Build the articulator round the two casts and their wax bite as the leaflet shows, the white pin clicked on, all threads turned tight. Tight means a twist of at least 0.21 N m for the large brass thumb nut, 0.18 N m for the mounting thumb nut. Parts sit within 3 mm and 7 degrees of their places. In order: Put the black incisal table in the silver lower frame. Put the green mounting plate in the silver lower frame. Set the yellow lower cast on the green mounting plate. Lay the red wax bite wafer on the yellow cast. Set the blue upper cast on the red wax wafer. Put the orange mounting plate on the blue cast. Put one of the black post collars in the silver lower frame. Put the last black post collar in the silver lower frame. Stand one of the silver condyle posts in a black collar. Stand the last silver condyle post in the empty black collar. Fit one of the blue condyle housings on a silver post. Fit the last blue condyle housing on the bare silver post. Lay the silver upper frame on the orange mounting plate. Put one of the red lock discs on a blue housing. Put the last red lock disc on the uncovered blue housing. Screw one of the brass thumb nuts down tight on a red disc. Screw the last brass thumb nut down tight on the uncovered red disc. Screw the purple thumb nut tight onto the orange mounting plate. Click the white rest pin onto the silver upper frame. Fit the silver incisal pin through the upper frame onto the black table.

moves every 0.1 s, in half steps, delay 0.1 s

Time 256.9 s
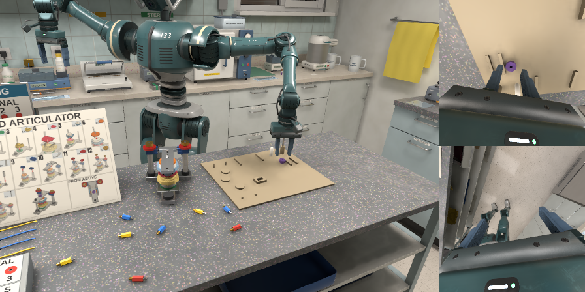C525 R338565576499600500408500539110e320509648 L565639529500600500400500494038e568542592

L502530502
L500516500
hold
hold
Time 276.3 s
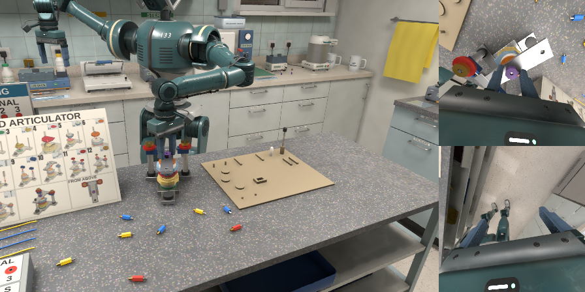C525 R338565576499600500408499539110e320509648 L460615479499600500455499411035e520557525

L500500500500392500500
L500498500500432500500
hold
L500500500500496500500
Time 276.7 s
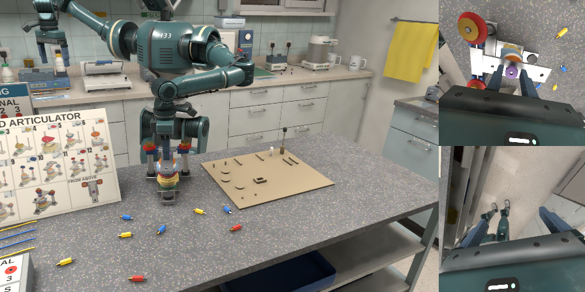C525 R338565576499600500408500539110e320509648 L460615479499600499513500401035e520557525

hold
hold
hold
L498500500500500500465
hold
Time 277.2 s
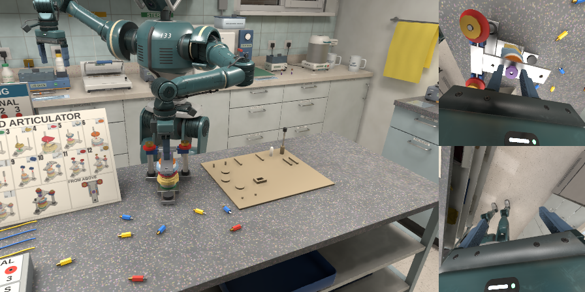C525 R338565576499600500408500539110e320509648 L460615479499600499515500401035e520557525

hold
hold
L500502500
L502510500
L506518503500508500500
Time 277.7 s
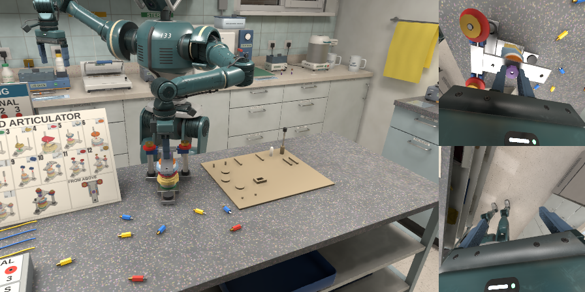C525 R338565576499600500408499539110e320509648 L460615479499600499515500401024e520557525

L506520503500548500500
L506520503502590500500
L506520501502612498500
L504520501502616498500
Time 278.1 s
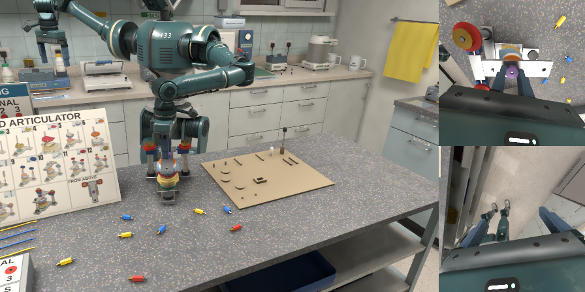C525 R338565576499600500408500539110e320509648 L460615479498600499473499404024e521557526

L504520501500616498500
L504520501500618500500
L506520501502618500500
L504520501502618498500
